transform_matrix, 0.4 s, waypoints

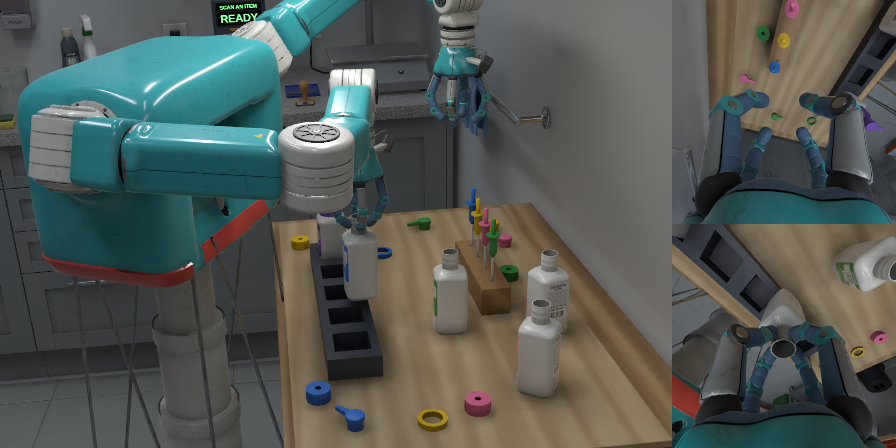R 291 84 203, 0 0 -100, 48 -88 0, 20, tips 0 -18 122, 16 0 122, 0 16 122, -17 0 122. L 391 343 314, 1 0 -100, 0 -100 0, 48, tips 0 31 123, 30 0 123, 0 -30 123, -30 0 123. Base. Camera 743 -1122 730, -35 86 -38, 93 36 -5
right matrix: 0.876 0.482 0.000 0.291 0.482 -0.876 0.003 0.084 0.002 -0.002 -1.000 0.203; gripper: 0.020; thumb: 0.000 -0.018 0.122; index: 0.016 0.000 0.122; middle: 0.000 0.016 0.122; ring: -0.017 0.000 0.122
left matrix: 1.000 0.000 0.008 0.391 0.000 -1.000 -0.003 0.343 0.008 0.003 -1.000 0.314; gripper: 0.048; thumb: 0.000 0.031 0.123; index: 0.030 0.000 0.123; middle: 0.000 -0.030 0.123; ring: -0.030 0.000 0.123
base: 0.000 0.000 0.000

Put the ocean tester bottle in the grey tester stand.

right matrix: 0.876 0.482 -0.001 0.288 0.482 -0.876 0.003 0.081 0.001 -0.003 -1.000 0.199; gripper: 0.006; thumb: 0.000 -0.003 0.114; index: -0.006 -0.002 0.109; middle: -0.002 -0.005 0.109; ring: 0.005 -0.002 0.109
left matrix: 1.000 0.001 0.000 0.434 0.001 -1.000 0.000 0.316 0.000 0.000 -1.000 0.304; thumb: 0.000 0.031 0.124
